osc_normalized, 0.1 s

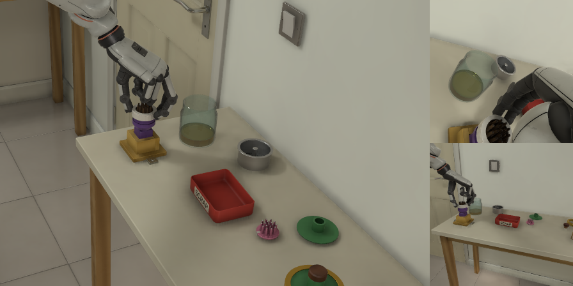R 657 19 927, -2 -1 -100, 73 -69 -1, 54, tips 22 28 176, 34 104 178, 9 103 177, -14 59 80, -31 59 72. Camera -93 -1206 1751, 53 66 -54, 81 -58 9

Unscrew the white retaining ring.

[0.000, 0.004, 0.000, 0.013, -0.002, 0.180, 0.43, 0.000, 0.000, 0.000, 0.000, 0.000, 0.000, 0.000, 0.000, 0.000, 0.000, 0.000, 0.000, 0.000, 0.000, 0.000]
